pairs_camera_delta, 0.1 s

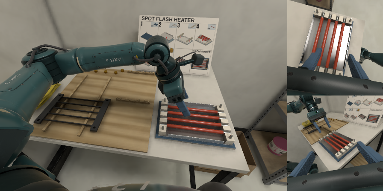R 395 79 319, -70 -22 68, 68 -50 54, 110. L 138 28 470, 50 68 53, -15 68 -72, 68. Base. Camera 471, 0 -73 -68

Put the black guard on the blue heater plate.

R: position x=+0 y=+0 z=+0 | L: position x=-49 y=-15 z=+17 rotation rx=+0.0 ry=-0.3 rz=+1.0 grip=+11
